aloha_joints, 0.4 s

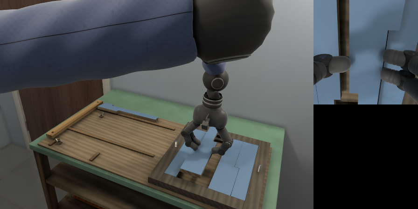R joints 111 50 -128 96 -67 12 24, 779 -441 78, -2 1 -100, -33 95 2, 43, tips 0 -33 160, 15 33 161, -15 33 161. Torso joints 636. Base. Camera 133 -842 648, 63 62 -47, 71 -70 1
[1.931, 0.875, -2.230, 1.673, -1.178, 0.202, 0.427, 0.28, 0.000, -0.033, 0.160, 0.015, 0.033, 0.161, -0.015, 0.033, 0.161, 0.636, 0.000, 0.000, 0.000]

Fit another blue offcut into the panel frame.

[1.899, 0.847, -2.230, 1.661, -1.184, 0.203, 0.440, 0.19, 0.000, -0.024, 0.156, 0.015, 0.026, 0.159, -0.015, 0.025, 0.159, 0.636, 0.000, 0.000, 0.000]
